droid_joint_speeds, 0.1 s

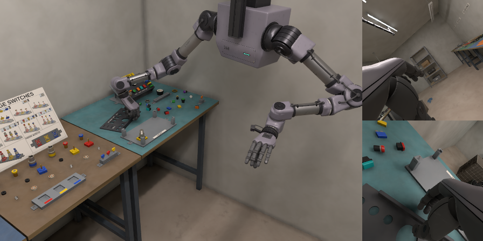R joints 14 36 61 52 -99 -138, 353 -538 35, 10 -18 -98, -51 83 -21, 30, tips 15 24 124, 22 69 126, 5 69 126, -11 40 66, -27 38 59. L joints -38 49 137 141 53 -96, 378 374 228, 60 22 -77, -72 -26 -64, 96, tips 15 12 123, 26 -105 124, 5 -106 125, -16 -106 122, -40 -102 103. Torso joints 604. Base. Camera 1241 959 981, -57 -66 -49, -76 65 1

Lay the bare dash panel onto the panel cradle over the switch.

[0.09, -0.06, -0.24, -0.10, 0.10, -0.13, 0.79, 0.000, 0.015, 0.000, -0.005, -0.020, 0.000, 0.000, -0.020, 0.000, 0.000, 0.000, 0.000, 0.000, 0.000, 0.000, 0.00, -0.01, 0.00, 0.00, -0.01, -0.01, 0.00, 0.000, 0.000, 0.000, 0.000, 0.000, 0.000, 0.000, 0.000, 0.000, 0.000, 0.000, 0.000, 0.000, 0.000, 0.000, 0.000, 0.000, 0.000, 0.00]
